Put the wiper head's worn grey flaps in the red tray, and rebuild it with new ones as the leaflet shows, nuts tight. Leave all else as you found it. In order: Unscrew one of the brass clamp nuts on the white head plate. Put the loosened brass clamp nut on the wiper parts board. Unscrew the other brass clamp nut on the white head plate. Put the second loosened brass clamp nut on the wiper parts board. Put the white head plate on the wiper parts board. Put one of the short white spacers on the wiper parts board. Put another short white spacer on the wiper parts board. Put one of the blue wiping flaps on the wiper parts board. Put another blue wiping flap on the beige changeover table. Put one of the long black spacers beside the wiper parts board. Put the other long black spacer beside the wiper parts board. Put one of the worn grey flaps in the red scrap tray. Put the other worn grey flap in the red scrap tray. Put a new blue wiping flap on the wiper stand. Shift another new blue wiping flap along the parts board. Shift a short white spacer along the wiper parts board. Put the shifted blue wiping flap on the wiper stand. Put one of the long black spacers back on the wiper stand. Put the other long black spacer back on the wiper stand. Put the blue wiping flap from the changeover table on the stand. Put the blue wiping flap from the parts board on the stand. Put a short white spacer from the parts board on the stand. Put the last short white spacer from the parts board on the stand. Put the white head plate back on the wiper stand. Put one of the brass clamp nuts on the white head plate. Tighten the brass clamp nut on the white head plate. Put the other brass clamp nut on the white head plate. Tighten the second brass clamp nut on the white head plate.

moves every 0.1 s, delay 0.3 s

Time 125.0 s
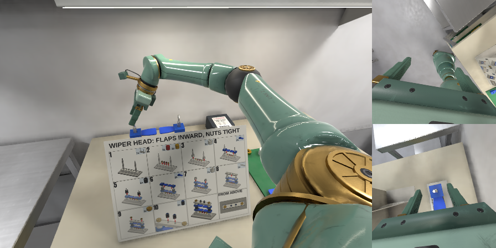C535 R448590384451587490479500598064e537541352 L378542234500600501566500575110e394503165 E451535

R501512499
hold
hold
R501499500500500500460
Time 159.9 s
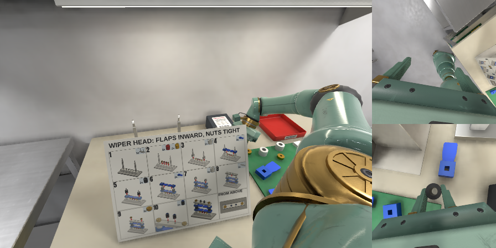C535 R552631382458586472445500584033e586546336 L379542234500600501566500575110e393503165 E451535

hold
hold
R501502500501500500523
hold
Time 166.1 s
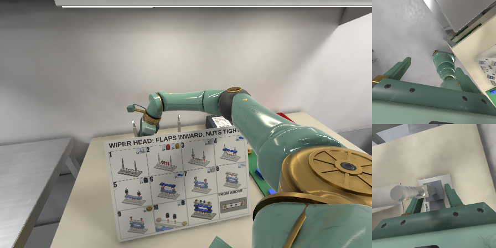C535 R449620384451586489479500598044e534554351 L379542234500600501566500575110e394503165 E451535

R500499500500500500490
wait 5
R501487500
R501473500
R501460500
R500453500
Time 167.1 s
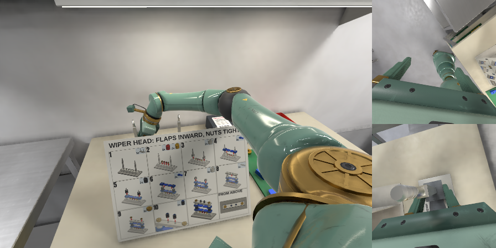C535 R449620384451587489479500598043e534553351 L379542234500600501566500575110e394503165 E451535

R500449500
R501449500
R501449501
R504452502501502500500
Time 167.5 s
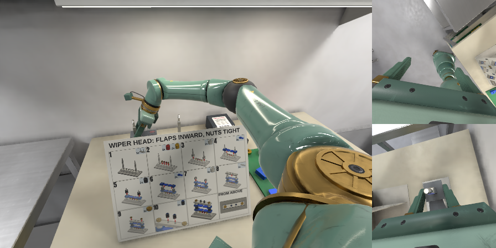C535 R449605384451586489479500598043e536547352 L379542234500600501566500575110e394503165 E451535

R514460507500506499500
R526471515500511499500
R540486523500518500500
R551499529500523500500
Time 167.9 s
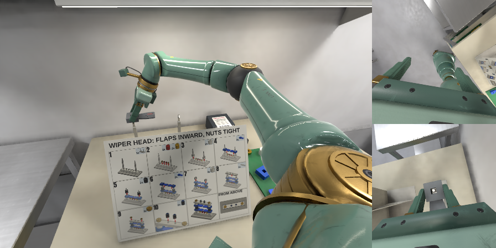C535 R449583384451586490480500598043e538537352 L379542234500600501566500575110e394503165 E451535

R556508532499525500500
R556514532500525500500e540504492
R555518532500525500500
R554520531500524500500
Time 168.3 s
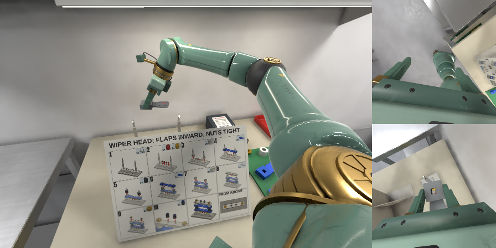C535 R468576395450587505510500599043e556536350 L379542234500600501566500575110e393503165 E451535

R554522531500524499500
R554523530500524499500
R554524530500524500500
R554525530500524500500
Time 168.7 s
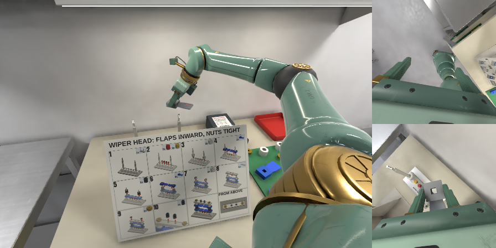C535 R490583407454586521542501591043e568538346 L379541234500600501566500575110e394502165 E451535

R554525529501524499500
R554526528501523499500
R552525527500522500500
R548523526500521500500
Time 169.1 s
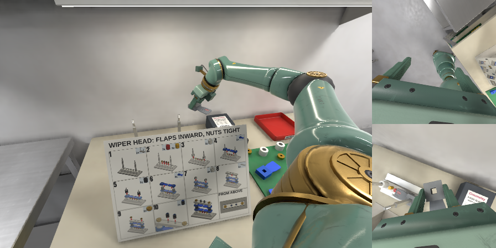C535 R513594420464587535571501570043e575541343 L379541234500600501566500575110e394502165 E451535

R537518520500517499500
R525512513501511499500
R512506506501506499500
R503501501500502500500
